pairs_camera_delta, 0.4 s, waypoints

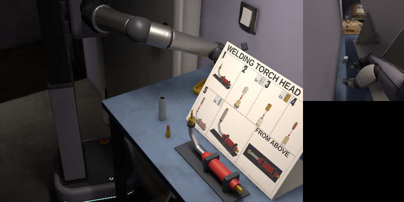R 365 -26 1461, 72 55 43, 0 62 -79, 17, tips 13 19 105, 13 60 106, 5 37 63, -8 34 56. Base. Camera 894, -1 -81 -58

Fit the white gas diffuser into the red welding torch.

position x=+58 y=+66 z=-58 rotation rx=+0.7 ry=+8.4 rz=+1.1 thumb thumb_x=+0 thumb_y=+0 thumb_z=+0 index index_x=+0 index_y=+0 index_z=+0 middle middle_x=+0 middle_y=+0 middle_z=-1 ring ring_x=+0 ring_y=+0 ring_z=+0 | base forward=+0 left=+0 turn_left=+0.0
